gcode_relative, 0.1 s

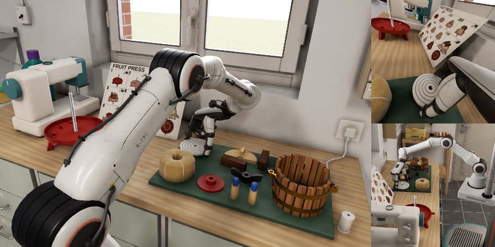R 681 270 39, -29 9 -95, 26 97 2, 82, tips 21 -4 177, 21 136 180, 9 62 106, -14 57 94, -30 55 85. Base. Camera -47 -375 582, 65 63 -42, 71 -71 3

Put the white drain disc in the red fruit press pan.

G91 G1 X0.0 Y0.0 Z0.0 A0.0 B0.0 C0.0 S64.4
M100 (thumb) 0.5 10.4 0.8
M100 (index) 0.6 -10.1 1.6
M100 (middle) 0.0 -0.5 -2.1
M100 (ring) 0.0 0.0 -1.9
M100 (little) 0.4 0.0 -2.0
